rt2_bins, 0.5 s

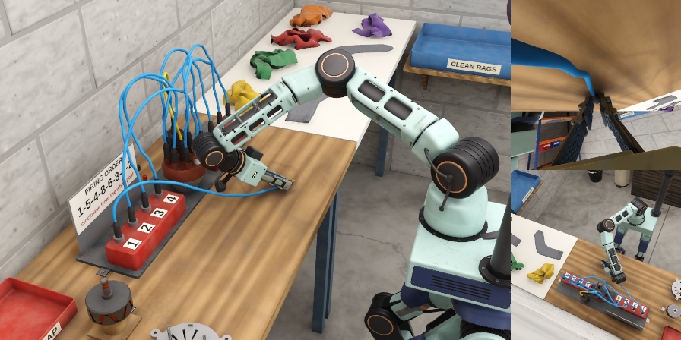R 477 -96 22, -43 -63 -64, 83 -56 0, 15. Base. Camera 52 1094 924, 32 -76 -56, -93 -38 -2

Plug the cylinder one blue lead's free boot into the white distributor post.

0 128 128 128 127 128 128 255 128 128 128
